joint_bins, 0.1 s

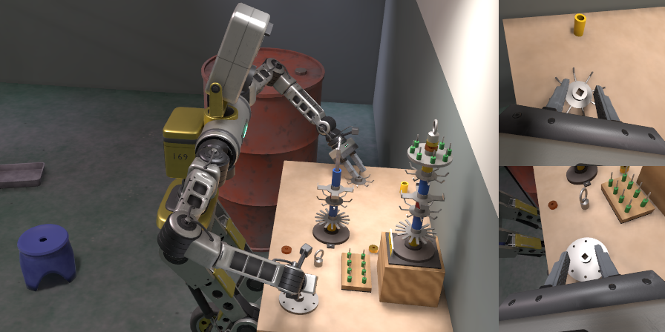R joints 79 97 -105 106 -43 60 -99, 311 -341 81, 9 72 -68, 99 -13 0, 46. L joints 90 76 -124 102 -88 10 -12, 489 340 40, 64 -36 -68, -50 -87 0, 45. Torso joints 361. Base. Camera 339 -1601 1205, -11 85 -52, 99 14 1

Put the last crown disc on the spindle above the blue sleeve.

128 128 128 128 128 128 128 106 124 126 128 125 131 125 125 104 128 128 128 128
